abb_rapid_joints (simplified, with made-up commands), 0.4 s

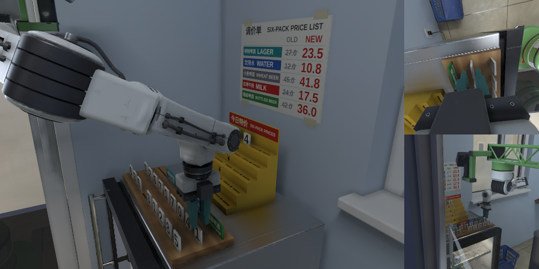R joints 73 85 -116 97 -99 64 -67, 720 -186 82, 0 0 -100, -100 -6 0, 21. Torso joints 578. Base. Camera 490 -752 492, 37 88 -30, 92 -40 -1
MoveAbsJ [73.4,85.3,-116.3,97.0,-98.7,64.5,-66.9], v10, fine, tool0;
g_MoveTo 20.6;
Set_torso [578.2];
Set_base [0.0,0.0,0.0];

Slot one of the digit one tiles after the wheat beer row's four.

MoveAbsJ [73.0,82.3,-117.6,94.7,-101.1,63.3,-67.4], v80, fine, tool0;
g_MoveTo 0.0;
Set_torso [577.3];
Set_base [0.1,0.1,0.0];
